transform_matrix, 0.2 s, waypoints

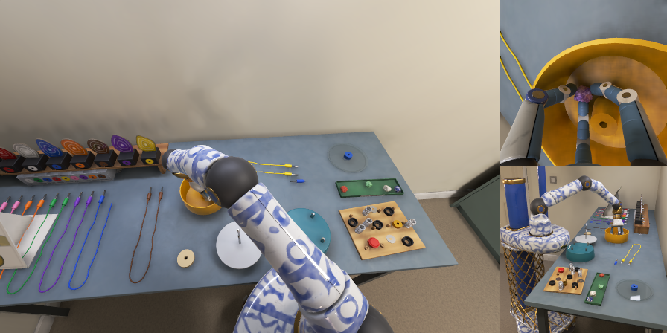R 389 454 24, 26 -29 -92, -62 68 -39, 24, tips 0 -20 146, 18 10 146, -17 9 146. Base. Head 19 52. Camera 11 176 753, 58 20 -79, 32 -95 0
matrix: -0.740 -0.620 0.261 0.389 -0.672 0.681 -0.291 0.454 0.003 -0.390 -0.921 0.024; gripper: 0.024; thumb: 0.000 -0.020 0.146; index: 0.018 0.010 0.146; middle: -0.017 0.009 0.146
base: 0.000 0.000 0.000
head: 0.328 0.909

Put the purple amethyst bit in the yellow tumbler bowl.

matrix: -0.740 -0.620 0.261 0.390 -0.672 0.682 -0.289 0.454 0.001 -0.389 -0.921 0.025; gripper: 0.026; thumb: 0.000 -0.021 0.146; index: 0.019 0.011 0.146; middle: -0.018 0.010 0.146
